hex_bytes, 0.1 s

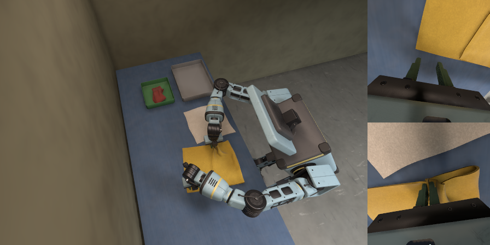R 141 1359 715, 5 100 0, 98 -5 19, 4. L 12 1277 420, 7 100 1, 98 -7 21, 40. Base. Camera 2179, -3 83 55, 100 4 0

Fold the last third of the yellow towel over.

7FD7DD7FE800800800FFF800800800800800800A31800800800
